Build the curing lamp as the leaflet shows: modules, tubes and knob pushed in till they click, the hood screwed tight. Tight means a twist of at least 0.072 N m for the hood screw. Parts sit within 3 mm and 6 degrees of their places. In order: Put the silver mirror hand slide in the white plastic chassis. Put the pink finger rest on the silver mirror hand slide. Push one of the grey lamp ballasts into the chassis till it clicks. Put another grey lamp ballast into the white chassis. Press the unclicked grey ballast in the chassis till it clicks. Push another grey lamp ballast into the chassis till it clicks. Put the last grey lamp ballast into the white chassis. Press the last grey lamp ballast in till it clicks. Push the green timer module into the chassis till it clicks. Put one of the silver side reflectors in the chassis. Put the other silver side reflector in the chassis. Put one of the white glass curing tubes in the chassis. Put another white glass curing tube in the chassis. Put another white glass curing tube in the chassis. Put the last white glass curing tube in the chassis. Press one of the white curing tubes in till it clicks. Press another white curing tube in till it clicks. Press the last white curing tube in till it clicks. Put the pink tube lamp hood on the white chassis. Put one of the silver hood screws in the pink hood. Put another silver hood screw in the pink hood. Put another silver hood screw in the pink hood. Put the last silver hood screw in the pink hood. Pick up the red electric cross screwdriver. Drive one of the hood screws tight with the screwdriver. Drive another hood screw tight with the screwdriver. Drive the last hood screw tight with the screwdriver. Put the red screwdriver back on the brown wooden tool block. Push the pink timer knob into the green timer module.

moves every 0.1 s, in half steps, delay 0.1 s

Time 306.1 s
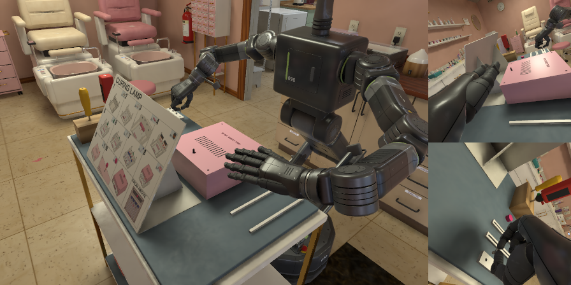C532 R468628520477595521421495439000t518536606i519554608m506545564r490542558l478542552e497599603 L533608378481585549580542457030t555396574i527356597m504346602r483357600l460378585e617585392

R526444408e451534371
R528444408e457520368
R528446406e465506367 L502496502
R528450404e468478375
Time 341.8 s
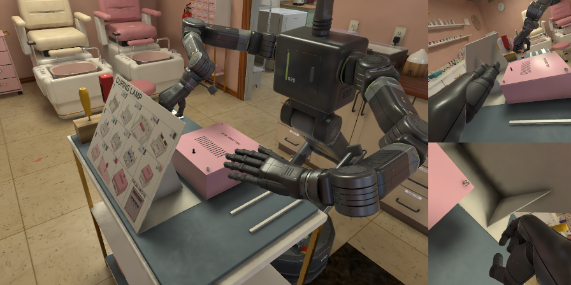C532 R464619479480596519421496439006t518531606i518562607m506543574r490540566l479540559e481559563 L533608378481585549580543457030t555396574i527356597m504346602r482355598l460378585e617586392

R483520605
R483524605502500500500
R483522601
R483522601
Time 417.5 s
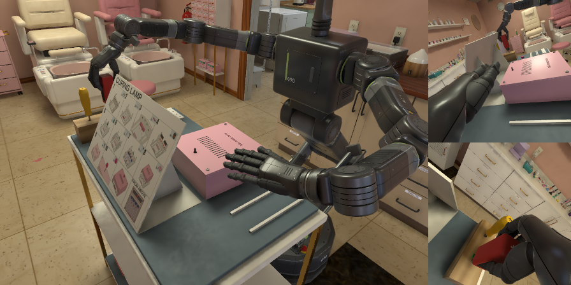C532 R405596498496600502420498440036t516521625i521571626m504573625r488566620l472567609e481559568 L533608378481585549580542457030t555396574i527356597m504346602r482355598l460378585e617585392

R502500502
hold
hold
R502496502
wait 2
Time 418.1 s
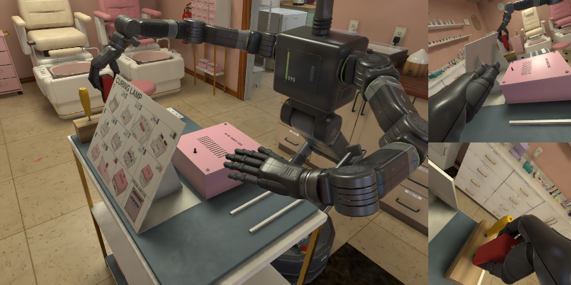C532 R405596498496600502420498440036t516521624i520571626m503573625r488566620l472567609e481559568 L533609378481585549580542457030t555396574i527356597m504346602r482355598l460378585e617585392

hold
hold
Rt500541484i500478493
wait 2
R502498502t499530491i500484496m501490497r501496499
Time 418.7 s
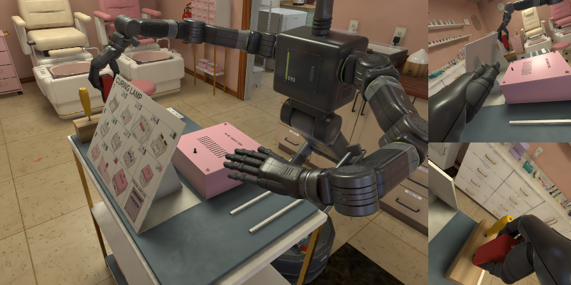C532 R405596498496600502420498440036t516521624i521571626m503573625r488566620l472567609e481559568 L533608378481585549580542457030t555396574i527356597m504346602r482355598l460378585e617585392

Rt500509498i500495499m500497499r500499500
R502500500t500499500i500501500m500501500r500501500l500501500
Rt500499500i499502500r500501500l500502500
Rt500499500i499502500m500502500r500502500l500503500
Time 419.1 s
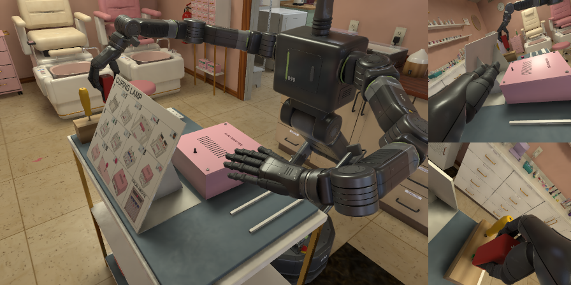C532 R405596498495600502420498440040t516518625i521572626m504574626r487566621l472568609e481559568 L533608378481585549580542457030t555396574i527356597m504346602r482355598l460378585e617585392

Rt500499500i500502500m500502500r500503500l500503500
R502500502t500494499i500505500m500506500r500508500l500508500
Rt500491500i500510500m500510500r500514501l500514500
Rm500509500r500513501l501511500
Rt499497500m500504500l501506500
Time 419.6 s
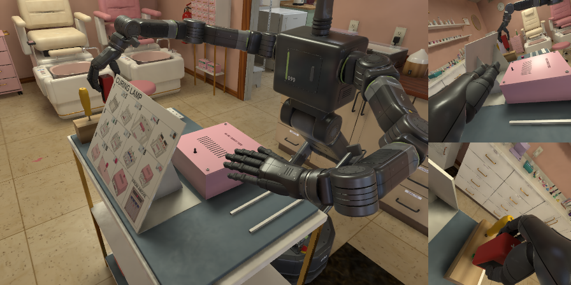C532 R405596498496600502420498440052t516513624i521579626m504581626r487576621l472578609e481559568 L533609378481585549580542457030t555396574i527356597m504346602r482355598l460378585e617585392

Ri501501500m500499500l500504500
hold
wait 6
R502490502
R502464502
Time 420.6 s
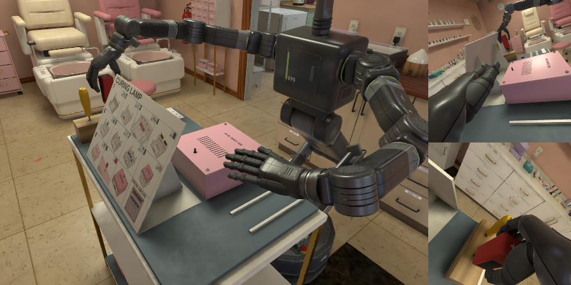C532 R405596498496600502420498440059t515510624i521584626m504583626r487583622l472586609e481559568 L533608378481585549580542457030t555396574i527356597m504346602r482355598l460378585e617585392

R502434500
R504414500
R510412505500504500500
R527438516498526500500
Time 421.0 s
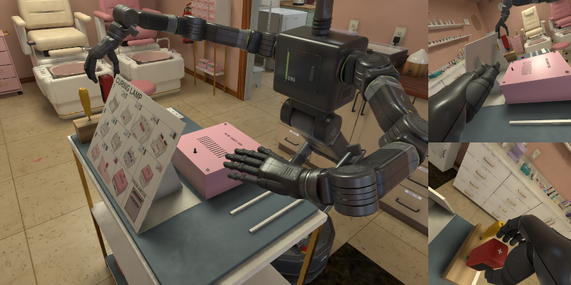C532 R405585498496600502420498440059t515510624i521584626m504583626r487583622l472586609e482555565 L533608378481585549580542457030t555396574i527356597m504346602r482355598l460378585e617585392

R544470528498548500500e510476545
R553490537498558498500e512480551
R557494539498562498500e511482539
R557498539496564498500e509486531
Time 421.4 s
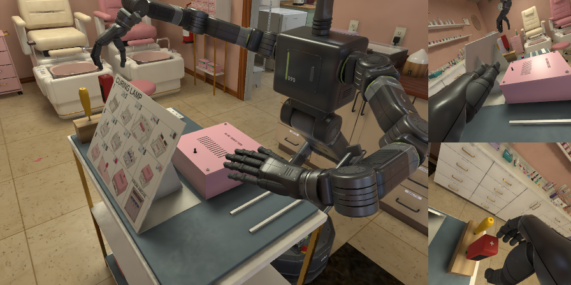C532 R414577504497600502405497469059t515510624i521584626m504583626r487583622l472586609e484548574 L533608378481585549580542457030t555396574i527356597m504346602r482355598l460378585e617585392

R555510535498560498500e506492521
R544544528498548496500e501506514
R532578521500536496500e497524514
R523602518500528498500e493534511
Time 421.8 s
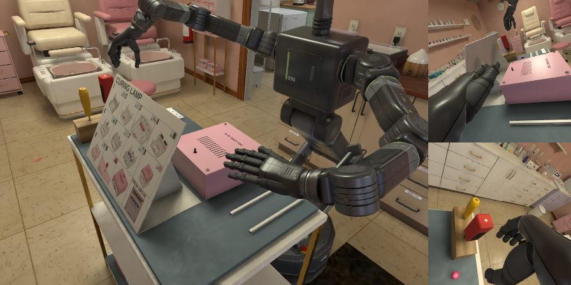C532 R423580510498600501400498505059t515510624i521584626m504583626r487583622l472586609e485548578 L533608378481585549580542457030t555396574i527356597m504346602r482355598l460378585e617585392

R521610514500522498500e493540511
R519612514498520498500e494538505
R519612512498520498500e494536501
R517602511498518500500
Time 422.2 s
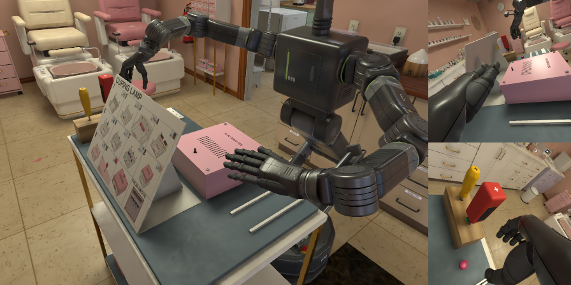C532 R428606513499600500403499524059t515510624i521584626m504583626r487583622l472586609e484557580 L533609378481585549580542457030t555396574i527356597m504346602r482355598l460378585e617585392

R519598512500516500500
R515582511500514498500
R511560507500510498500
R506530502500506500500
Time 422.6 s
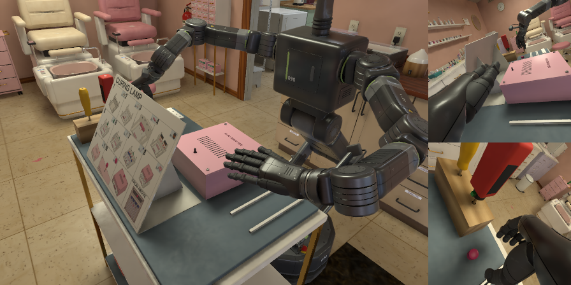C532 R431624515500600500406500535059t515510624i521584626m504583626r487583622l472586609e482564580 L533608378481585549580542457030t555396574i527356597m504346602r482355598l460378585e617585392

hold
hold
hold
R502498502
R500500500t500504500i500498500m500496500r500497500l501497500
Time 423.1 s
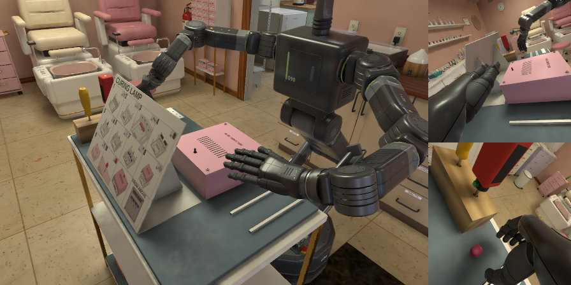C532 R431627515500600500407500536059t515510624i521584626m504583626r487583622l472586609e482564579 L533608378481585549580542457030t555396574i527356597m504346602r482355598l460378585e617585392

R499504494t500506500i500492500m500495500r500495500l501491500
R495508486i500490500m500494500r500495500l500491500
R494512481t500504500i500495500m500494500r500495500l500496500
R494512479t500504500i500497500m500495500r500495500l500498500
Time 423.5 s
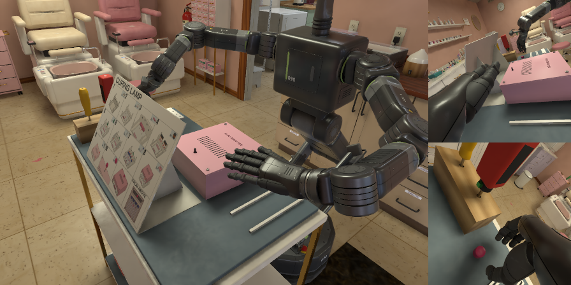C532 R430629513500600500407500536046t515515624i521575626m504578626r487578622l473577609e482565578 L533608378481585549580542457030t555396574i527356597m504346602r482355598l460378585e617585392

R494512481t500504500
R495512484t500499500i500498500
R497520492t500506499i500496499m500498499
R500528498t500502500i500500499m500500499e497508486
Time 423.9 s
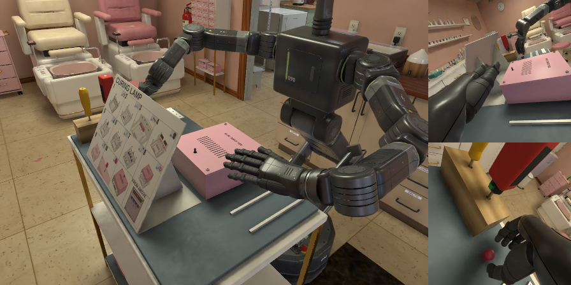C532 R429632509500600500407500536041t515518624i521573626m504574626r487574622l473576609e481566573 L533608378481585549580542457030t555396574i527356597m504346602r482355598l460378585e617585392

R500532502i500501500
R500528502m500501500
R502518502
hold
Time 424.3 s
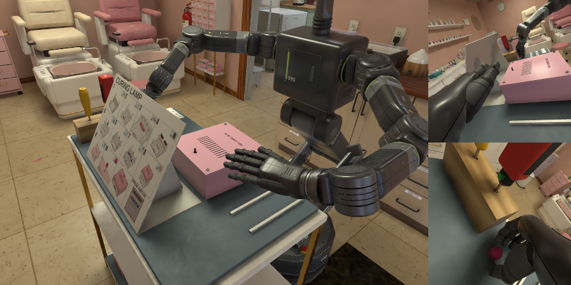C532 R429638509500600500407500536038t515520624i521573626m504573625r487574622l473576609e481568571 L533608378481585549580542457030t555396574i527356597m504346602r482355598l460378585e617585392

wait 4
R500496502
hold
hold
R500498502
hold
Ri500499500r500499500
Rt500505500i500494500m500496501r500495500l500496500
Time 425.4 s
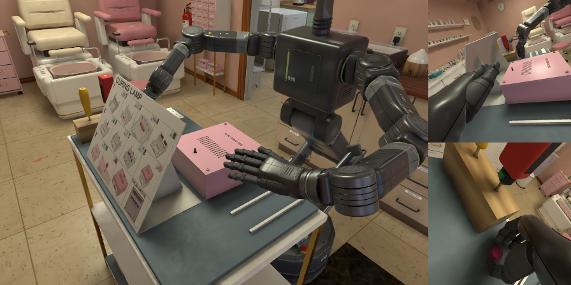C532 R429638509500600500407500536038t515520624i521573626m504574625r487574622l473576609e481569571 L533608378481585549580542457030t555396574i527356597m504346602r482355598l460378585e617585392

hold
Rt500505500i500494500m500495500r500495500l500496500
Rt500504500i500494500m500494500r500495500l500496500
Rt500504500i500494500m500494500r500495500l500495500
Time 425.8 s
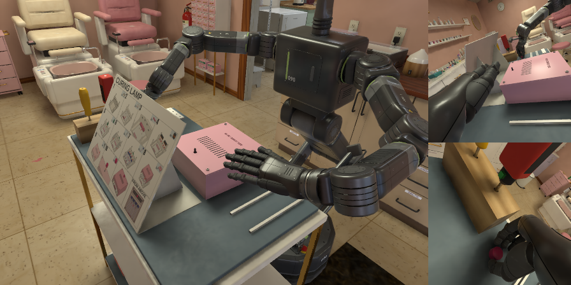C532 R429638509500600500407500536027t515525624i521566626m504569625r487568622l473572609e481569571 L533608378481585549580542457030t555396574i527356597m504346602r482355598l460378585e617585392

Rt500504500i500494500m500495500r500495500l500495500
Rt500504500i500494500m500494500r500495500l500495500
R502498502t500499500i500499500m500494500r500495500l500495500
Rm500494499r500495500l500494500
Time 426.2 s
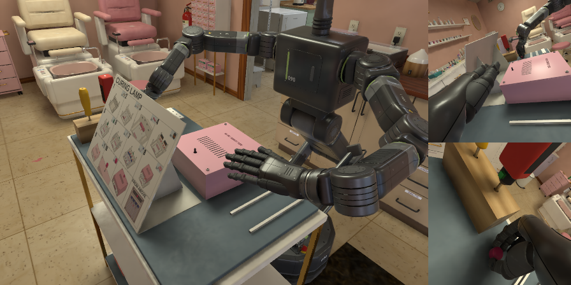C532 R429638509500600500407500536019t515528625i522561626m504562626r487562622l472565609e481569571 L533608378481585549580542457030t555396574i527356597m504346602r482355598l460378585e617585392

Rt501512497i499492498m500498499r500493500l500492500
Rt502528491i499485495m501496497
Rt502528491
Rt502528489i499484493m501493496
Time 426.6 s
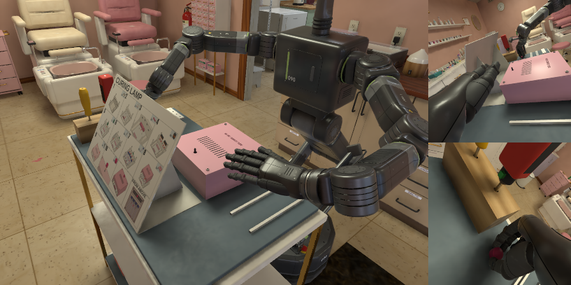C532 R429638509500600500407500536016t515530624i522560626m504562626r487554622l472557609e481569571 L533608378481585549580542457030t555396574i527356597m504346602r482355598l460378585e617585392

Rt503529489i498482493m500490496
Rt504529488i498481492
Rm501489495
Rt504530487
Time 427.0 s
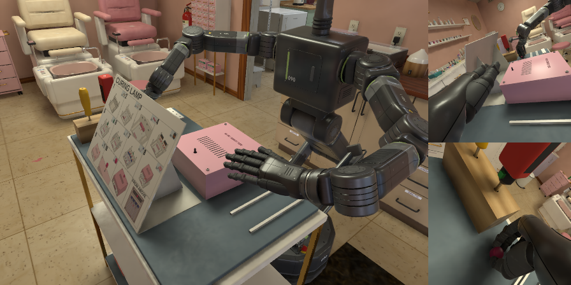C532 R429638509500600500407500536015t515531624i522560626m503562626r487554622l472556609e481569571 L533608378481585549580542457030t555396574i527356597m504346602r482355598l460378585e617585392

Ri497480491
Rt504531487i497479491m500488495
Rt504531486
R504482498t504532486i500477491
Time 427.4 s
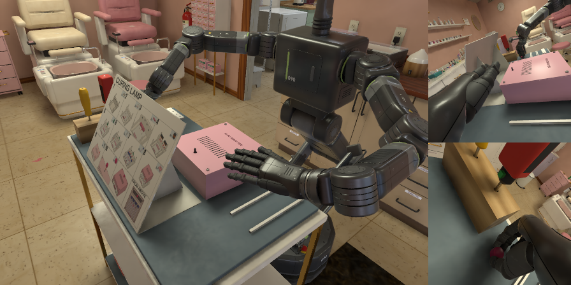C532 R429638509500600500407500536015t515531624i519561626m503562626r487554622l472556609e481569571 L533609378481585549580542457030t555396574i527356597m504346602r482355598l460378585e617585392

R510456495498498500500t504533485i500477490
R525432484498492500500i502476490
R545426468500486500500t502534484i504475489m502489495e502464498
R560426455500480500500
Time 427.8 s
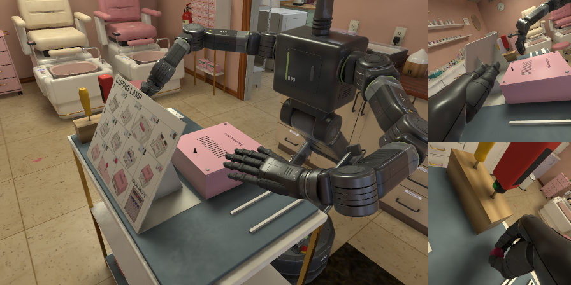C532 R432629507500600499406500533014t518532624i516561626m503561625r487554622l472556609e481566573 L533608378481585549580542457030t555396574i527356597m504346602r482355598l460378585e617585392

R566428451500478500500t500534483m502488494
R566428449500478500500t501520491i497491497m501491497r500498500l500497500
R564432451500480500500i496492497r500497500
R563442449500480500500t501487507i498507503m500503503l500497500e502468472
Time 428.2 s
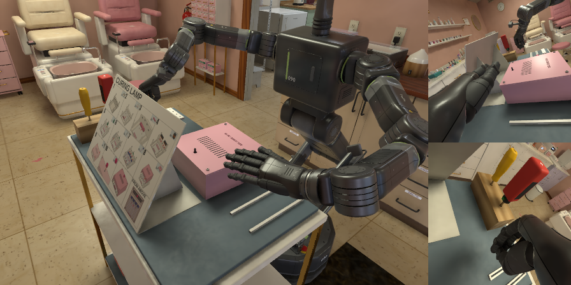C532 R445615496499600499402499518000t514550618i523549623m504554623r487553622l472555610e481559571 L533608378481585549580542457030t555396574i527356597m504346602r482355598l460378585e617585392

R541466465500486498500t502491506i499501502m500499502
R517488487t503493506i500500502m500498502
Rt502499503m500496501
R500498504t502506498i500495498m500498499
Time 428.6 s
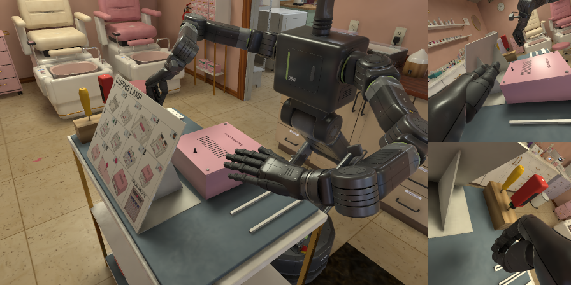C532 R452609490500600500401500511000t514541625i521552626m504553626r487551622l472553609e482555567 L533609378481585549580542457030t555396574i527356597m504346602r482355598l460378585e617585392

Rt504524489i499486494m500493496
Rt505530484i498483492m501491495
Rt503520491i498488495m501495498
Rt502509496i498493497m500497499
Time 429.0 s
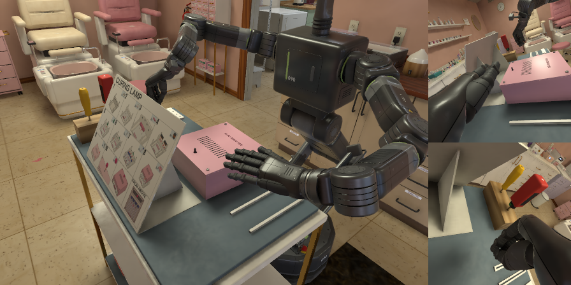C532 R452609490500600500401500511000t514547622i523550625m504551624r487551622l472553609e482555567 L533608378481585549580542457030t555396574i527356597m504346602r482355598l460378585e617585392

Rt501504498i498496498m499498500
Rt501497501i501505502m500497498r500499499
Rt500479504i500522504m501489482r502490490l502498498
Rt497456503i499540502m502488464r504483470l509485483
Rt497451499i496540498m501496457r503489454l509483464
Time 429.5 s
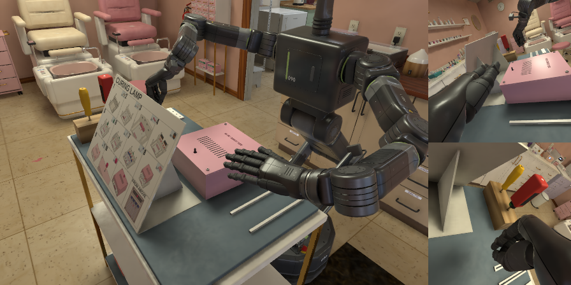C532 R452609490500600500401500511000t515539624i523560628m505547620r488547618l473552609e482555567 L533609378481585549580542457030t555396574i527356597m504346602r482355598l460378585e617585392

Rt501467497i496530495m501503473r500502461l503492460
Rt503481496i495517495r499507479l499502472
Rm500502496r499503493
Ri498503499m500501497r500500497l500501496
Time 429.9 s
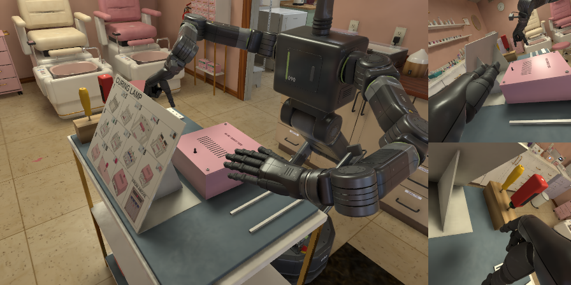C532 R452609490500600500401500511069t514490624i517604624m506543577r490540568l479538563e482555567 L533609378481585549580542457030t555396574i527356597m504346602r482355598l460378585e617585392

R502500504498496500500t500504501i498497501l500500497
R503506510494482496500t500510501i499490501
R504510518489468489500t500512501i499489501
R506514525485460487500t500513500i500489500
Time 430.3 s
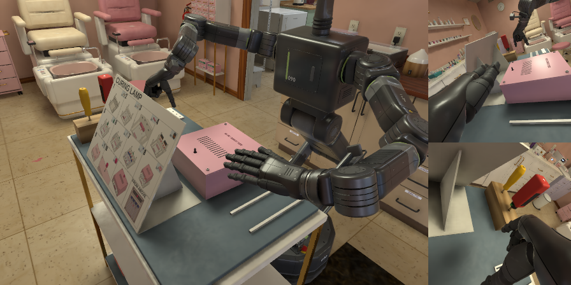C532 R452609491501600498400501506064t515493624i515600625m506543575r490540566l479539560e482556570 L533609378481585549580542457030t555396574i527356597m504346602r482355598l460378585e617585392

R506514525483458487500t500512500i500488500
R506514523483458487500t500513500i500488500
R506514521485458487500t500513500i500488500
R506512519485458487500t500511500i500489500
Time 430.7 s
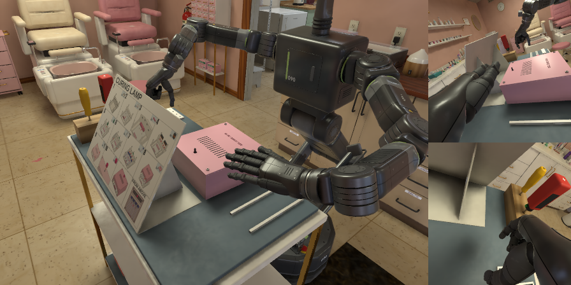C532 R454613495513599490403510476040t515509624i515584625m506543575r490540566l479539560e484561585 L533608378481585549580542457030t555396574i527356597m504346602r482355598l460378585e617585392

R504514520485458485500t501510499i501490499m500500498r500501499l500500499
R504514520485458485500t500498500i500498500m500500499r500501500l500501500
R506516521485460487500t500501500i500499500l500501500e513516533
R506514521483460487500t500510498i501488498r500500499l500500499e512512527
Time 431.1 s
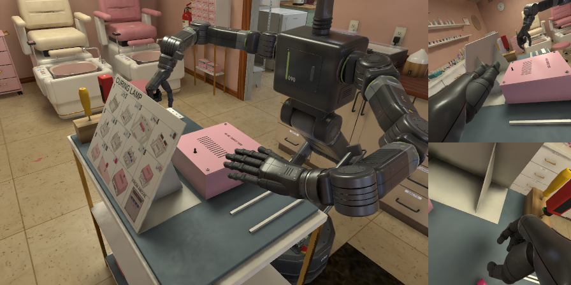C532 R455616498527595486416516448023t515520624i515573625m506543573r490540565l479539559e487566594 L533608378481585549580542457030t555396574i527356597m504346602r482355598l460378585e617585392

R504512520483458487500t502525494i503475493m500500497r500500497l500500497
R504514520485458487500t500503500i500498500m500500501r499500500l500499500
R506516519485458487500t499490503i498513503r500500502l500500501
R507514517485460487500t499486503r500500502
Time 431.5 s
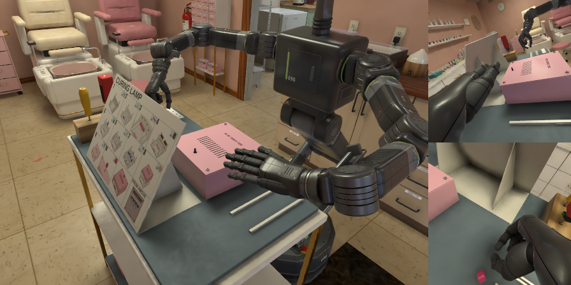C532 R456619502540590485437516424000t516535621i517557622m506543572r490540564l478539558e489569598 L533608378481585549580542457030t555396574i527356597m504346602r482355598l460378585e617585392

R507514517485458487500
R507516517485458487500
R507520515485458487500t500499500
R505524510485458487500
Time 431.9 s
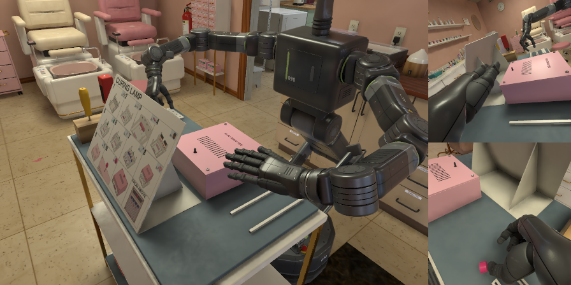C532 R458622506552585490463512408022t515521624i515573626m506543574r490540566l478539559e487574595 L533608378481585549580542457030t555396574i527356597m504346602r482355598l460378585e617585392

R503530508485458487500
R502536504485460489500
R502534500487464489500
R502520500493478493500
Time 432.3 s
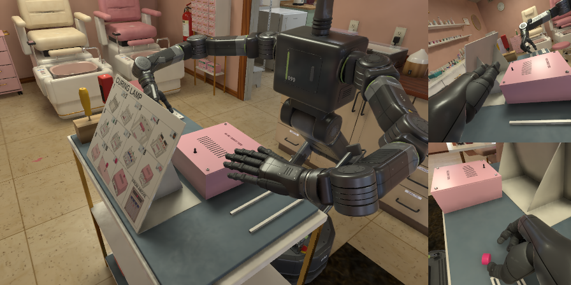C532 R459628508562579498492503400023t515520624i515573626m506543574r490540566l478539559e484581585 L533608378481585549580542457030t555396574i527356597m504346602r482355598l460378585e617585392

R502506500
R502498502500498500500
hold
hold
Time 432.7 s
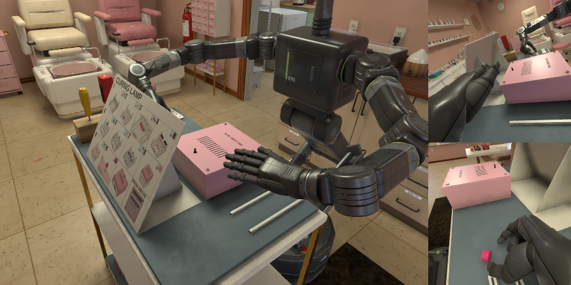C532 R459631508564577501502500400023t515520624i515573626m506543574r490540566l478539559e483583580 L533608378481585549580542457030t555396574i527356597m504346602r482355598l460378585e617585392

hold
hold
R512510501500496500500
R522520502500492500500e500502498
R526526502500492500500
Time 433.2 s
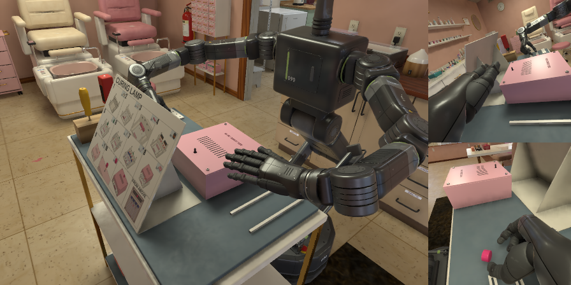C532 R459632508564576502503500400023t515520624i515573626m506543574r490540566l478539559e483584580 L533608378481585549580542457030t555396574i527356597m504346602r482355598l460378585e617585392

R522522502500494502500
R518522502
R514516503500500500500
R508510503
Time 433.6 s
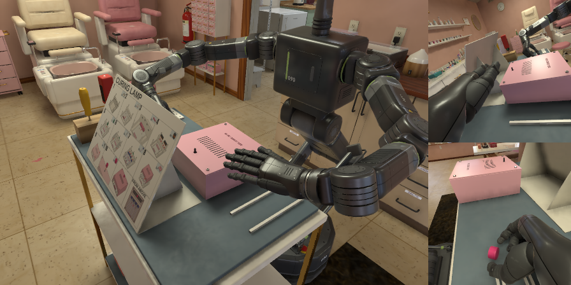C532 R464637508564577505508500400023t515520624i515573626m506543574r490540566l478539559e484585580 L533608378481585549580542457030t555396574i527356597m504346602r482355598l460378585e617585392

hold
R502498500
hold
hold
Rt500505500i500494500
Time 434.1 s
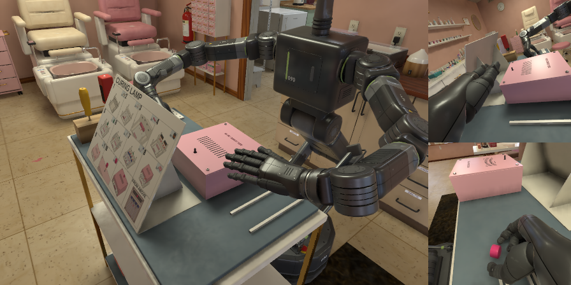C532 R465639508564577505508500400023t515520624i515573626m506543574r490540566l478539559e484586581 L533608378481585549580542457030t555396574i527356597m504346602r482355598l460378585e617585392

hold
Rt500505500i500494500
Rt500504500i500494500
Rt500504500i500494500
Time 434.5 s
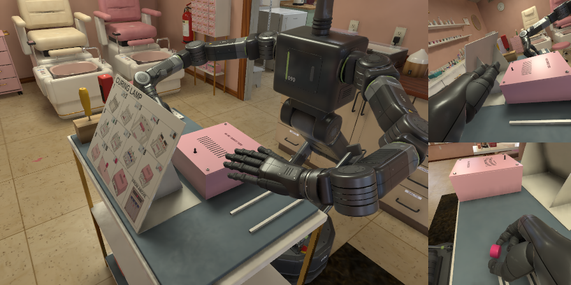C532 R465639508564577505508500400015t515526624i515567626m506543574r490540566l478539559e484586581 L533608378481585549580542457030t555396574i527356597m504346602r482355598l460378585e617585392

Rt500504500i500493500
Rt500501500i500498499
Rt500506498i501491497m500500499r500500499
Rt501514496i503485495m500500497r500500497l501500498
